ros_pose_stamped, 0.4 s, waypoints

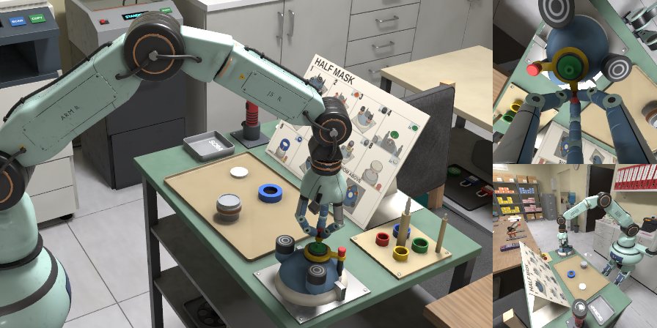R 517 -271 101, 1 -1 -100, -19 98 -1, 8, tips 0 -12 145, 10 6 144, -10 7 145. Base. Camera -190 -1086 896, 46 72 -52, 85 -52 3
pose: {position: {x: 0.5172, y: -0.2714, z: 0.1013}, orientation: {x: -0.093, y: 0.996, z: -0.004, w: 0.005}}
gripper: {position: 0.0085}
thumb: {thumb_x: 0.0000, thumb_y: -0.0123, thumb_z: 0.1450}
index: {index_x: 0.0101, index_y: 0.0063, index_z: 0.1444}
middle: {middle_x: -0.0104, middle_y: 0.0070, middle_z: 0.1448}
base: {forward: 0.0000, left: 0.0000, turn_left: 0.000}

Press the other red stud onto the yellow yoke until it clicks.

pose: {position: {x: 0.5183, y: -0.2704, z: 0.1076}, orientation: {x: -0.093, y: 0.996, z: -0.001, w: 0.002}}
gripper: {position: 0.0247}
thumb: {thumb_x: 0.0000, thumb_y: 0.0115, thumb_z: 0.1296}
index: {index_x: -0.0186, index_y: -0.0106, index_z: 0.1205}
middle: {middle_x: 0.0191, middle_y: -0.0111, middle_z: 0.1200}
base: {forward: -0.0004, left: 0.0002, turn_left: 0.000}
